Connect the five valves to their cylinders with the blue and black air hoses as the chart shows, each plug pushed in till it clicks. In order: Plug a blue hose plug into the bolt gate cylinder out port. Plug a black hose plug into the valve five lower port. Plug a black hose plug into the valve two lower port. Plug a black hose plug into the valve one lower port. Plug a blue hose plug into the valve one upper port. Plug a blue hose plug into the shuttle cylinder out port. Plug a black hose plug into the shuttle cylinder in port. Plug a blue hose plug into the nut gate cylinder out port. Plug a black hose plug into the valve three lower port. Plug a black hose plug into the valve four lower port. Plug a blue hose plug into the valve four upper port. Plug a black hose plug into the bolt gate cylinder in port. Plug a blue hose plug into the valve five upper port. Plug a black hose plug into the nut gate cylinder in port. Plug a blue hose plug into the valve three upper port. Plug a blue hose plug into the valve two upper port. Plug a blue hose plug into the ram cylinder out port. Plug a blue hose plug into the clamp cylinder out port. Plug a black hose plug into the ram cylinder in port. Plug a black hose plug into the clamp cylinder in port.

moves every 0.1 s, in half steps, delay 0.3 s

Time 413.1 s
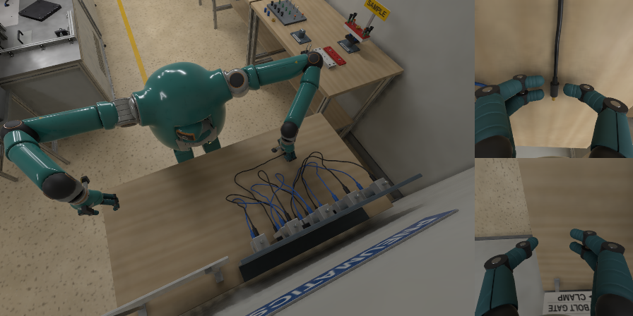C562 R388698298500600500592500540050t500466646i512533647m488533647e332648346 L574739382515599507456500590026t500522630i512479630m488479630e589649442

L500500500i500500501
L500498502
Li500499502
hold
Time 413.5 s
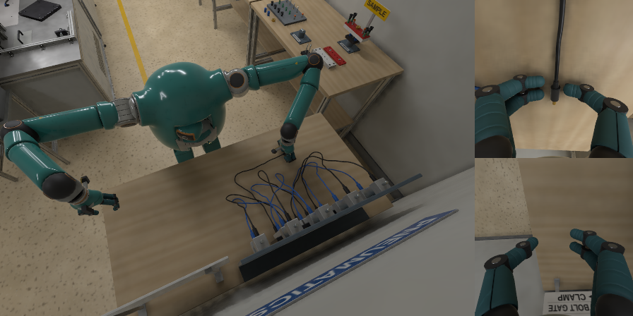C562 R388698298500600500592500540050t500466646i512533647m488533647e332648346 L574741382515599507456501590025t500522629i512480629m488479630e589650441

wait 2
Lt500498500i500501501m500501500
L500502502t500495500i500505500m500505500
hold
Lt500496500i500505500m500505500
L500500500t500497500i500504500m500505500
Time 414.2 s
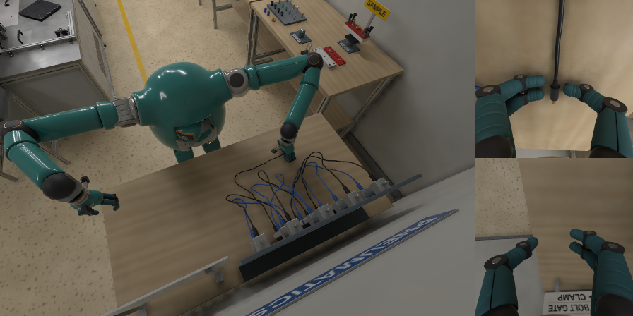C562 R388698298500600500592500540050t500466646i512533647m488533647e332648346 L574740382515599507456500590024t500521629i512480630m488479630e589650441

Li500504501m500505500
Lt500497500i500504501m500505500
Lt500497500i500504500m500505500
Lt500501500i500505500m500502500
